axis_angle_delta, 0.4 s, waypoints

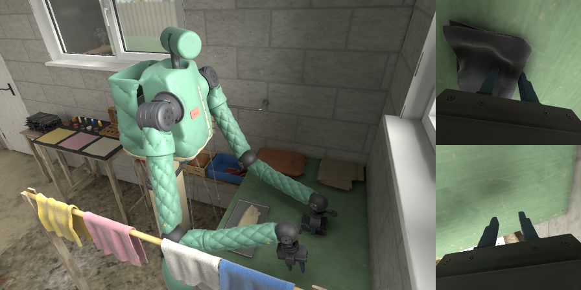R 724 -357 941, 27 0 -96, 96 1 27, 41. L 773 -12 814, 0 6 -100, 0 -100 -6, 39. Base. Camera 729 -1071 1974, -35 77 -53, 92 38 -6

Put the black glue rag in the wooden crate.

right position: 0.0 0.0 0.0; rotation: -0.58 -0.81 0.01 0.1
left position: 0.0 1.1 0.0; rotation: 0.83 0.53 0.15 0.1; gripper: 2.5
base: 0.0 0.0 0.0
